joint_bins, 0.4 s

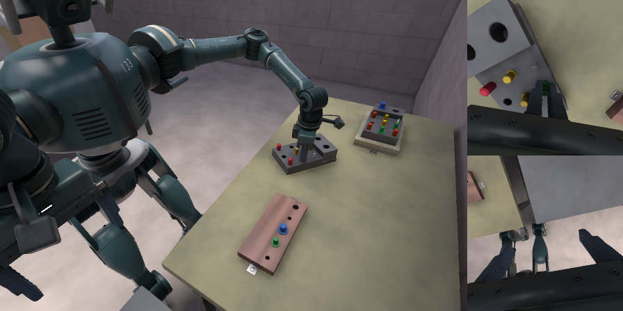R joints 125 63 -101 124 -66 98 -118, 340 -242 275, 0 0 -100, 0 -100 0, 110. L joints 87 64 -102 94 -93 75 -136, 464 370 46, 1 1 -100, 22 -98 0, 10. Torso joints 352. Base. Camera 625 -264 582, -44 63 -64, 84 54 -5

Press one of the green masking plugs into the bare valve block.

128 127 128 128 128 128 128 255 127 128 128 127 128 126 128 56 128 128 128 128
